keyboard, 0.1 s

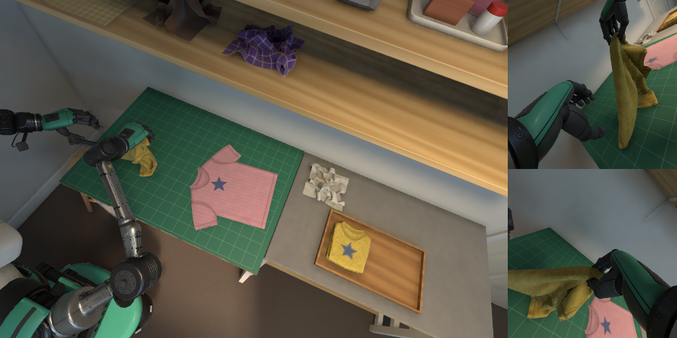R -311 761 507, 8 96 28, 26 -29 92, 0, tips 19 49 120, 19 65 126, 4 62 125, -12 56 122, -27 58 109. L -526 820 570, 42 88 20, -78 47 -41, 60, tips 15 -9 124, 21 -84 125, 4 -84 125, -13 -85 122, -28 -87 109. Base. Camera 1007, 10 87 48, 99 -12 0

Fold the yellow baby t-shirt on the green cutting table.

R> d6 r12 w6 i1 q2 L> d2 i1 e1 l2
